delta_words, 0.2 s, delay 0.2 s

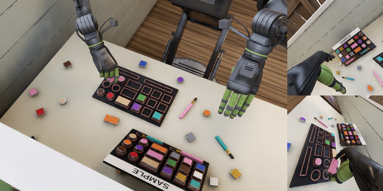R -134 885 634, -3 100 -9, 61 -5 -79, 34, tips 15 12 125, 14 78 125, 6 45 62, -10 41 57, -22 41 51. L 248 672 412, 0 100 0, 45 0 89, 96, tips 15 12 123, 21 -106 124, 4 -106 125, -13 -107 122, -28 -104 102. Base. Camera 965, 0 85 52, 100 0 0

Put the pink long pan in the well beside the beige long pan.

R right 49 down 9 near 29 tipnear 3 ccw 18 tipleft 1 close 15t501513499i501487498m500500500r499502499l500501499 L right 0 tipaway 0 B500500500
